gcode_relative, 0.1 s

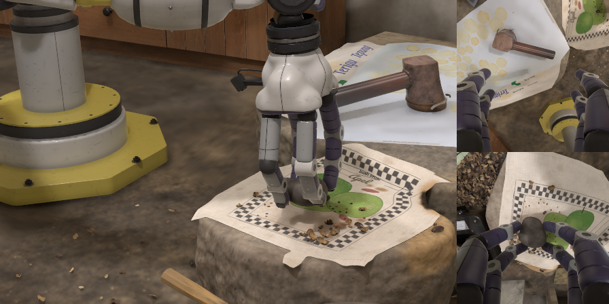R 970 -144 262, 9 3 -100, -34 94 0, 49, tips 30 -39 234, 29 35 234, -29 35 233, -29 -26 233. L 751 273 499, 0 0 -100, -15 -99 0, 202, tips 29 117 235, 29 -117 235, -29 -117 235, -29 117 235. Camera 1685 -1052 813, -65 66 -39, 72 69 -3

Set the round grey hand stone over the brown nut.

T1 G91 G1 X0.0 Y0.0 Z0.0 A0.0 B0.0 C0.0 S34.3
